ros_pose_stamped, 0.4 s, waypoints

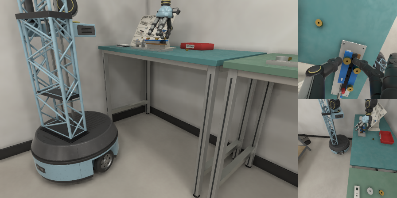R 380 -537 948, 0 0 -100, -99 16 0, 30, tips 0 -28 176, 30 122 159, 0 25 178, -30 125 157. Base. Camera -734 -1065 951, 81 47 -35, 50 -86 1
pose: {position: {x: 0.3798, y: -0.5366, z: 0.9479}, orientation: {x: -0.649, y: 0.761, z: -0.001, w: 0.001}}
gripper: {position: 0.0298}
thumb: {thumb_x: 0.0000, thumb_y: -0.0277, thumb_z: 0.1760}
index: {index_x: 0.0303, index_y: 0.1222, index_z: 0.1593}
middle: {middle_x: 0.0000, middle_y: 0.0254, middle_z: 0.1782}
ring: {ring_x: -0.0303, ring_y: 0.1251, ring_z: 0.1566}
base: {forward: 0.0000, left: 0.0000, turn_left: 0.000}

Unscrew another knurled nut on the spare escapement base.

pose: {position: {x: 0.3795, y: -0.5364, z: 0.9482}, orientation: {x: -0.651, y: 0.759, z: -0.002, w: 0.000}}
gripper: {position: 0.0055}
thumb: {thumb_x: 0.0000, thumb_y: -0.0207, thumb_z: 0.1760}
index: {index_x: 0.0303, index_y: 0.1272, index_z: 0.1543}
middle: {middle_x: 0.0000, middle_y: 0.0164, middle_z: 0.1782}
ring: {ring_x: -0.0303, ring_y: 0.1254, ring_z: 0.1562}
